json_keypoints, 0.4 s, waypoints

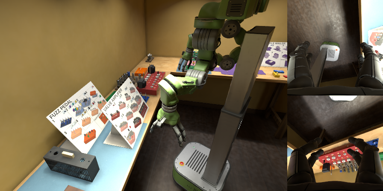R 344 -121 245, 21 0 -98, 0 100 0, 69, tips 18 -43 147, 18 42 146, -18 42 146, -18 -42 146. L 41 575 203, 1 0 -100, 99 12 1, 126, tips 18 74 147, 18 -74 147, -18 -74 147, -18 74 147. Base. Camera -227 1009 722, 59 -62 -51, -75 -66 -4
{"right": {"points": [319.1, -120.9, 362.6, 344.3, -166.1, 245.5, 344.4, -76.7, 245.1], "thumb": [18.4, -43.0, 146.7], "index": [18.4, 42.4, 146.4], "middle": [-18.4, 42.4, 146.4], "ring": [-18.4, -42.4, 146.4]}, "left": {"points": [40.5, 575.3, 323.2, 113.8, 583.9, 203.6, -31.4, 566.9, 202.8], "thumb": [18.4, 74.0, 146.6], "index": [18.4, -74.1, 146.5], "middle": [-18.4, -74.1, 146.5], "ring": [-18.4, 74.1, 146.5]}, "base": [0.0, 0.0, 0.000]}

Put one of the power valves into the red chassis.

{"right": {"points": [322.0, -122.6, 361.6, 346.8, -167.7, 244.3, 346.9, -77.9, 244.2], "thumb": [18.4, -43.1, 147.0], "index": [18.4, 42.7, 146.4], "middle": [-18.4, 42.7, 146.4], "ring": [-18.4, -42.7, 146.4]}, "left": {"points": [43.3, 573.6, 323.6, 116.1, 582.3, 203.8, -29.0, 565.3, 203.4]}, "base": [91.3, -47.4, 0.121]}
